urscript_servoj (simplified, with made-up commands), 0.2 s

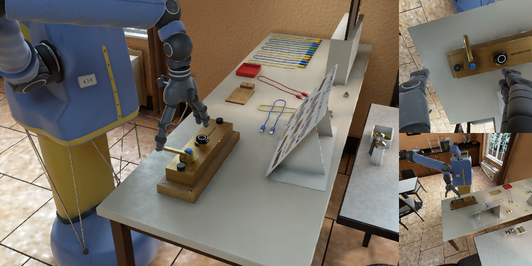R joints 133 26 -114 113 -71 34 84, 662 -67 198, 0 1 -100, 0 100 1, 152, tips 0 -92 177, 15 90 178, -15 90 178. Torso joints 486. Base. Camera 1390 -781 816, -58 63 -52, 74 67 -1
servoj([2.3226, 0.4576, -1.9951, 1.9746, -1.2409, 0.5872, 1.4715])
rq_move(0)
set_thumb([0.000, -0.092, 0.177])
set_index([0.015, 0.090, 0.178])
set_middle([-0.015, 0.090, 0.178])
set_torso([0.486])
set_base([0.000, 0.000, 0.0000])

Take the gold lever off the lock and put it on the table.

servoj([2.3009, 0.4528, -1.9938, 1.9812, -1.2317, 0.5645, 1.4857])
rq_move(26)
set_thumb([0.000, -0.080, 0.177])
set_index([0.015, 0.078, 0.178])
set_middle([-0.015, 0.078, 0.178])
set_base([0.000, 0.000, -0.0002])
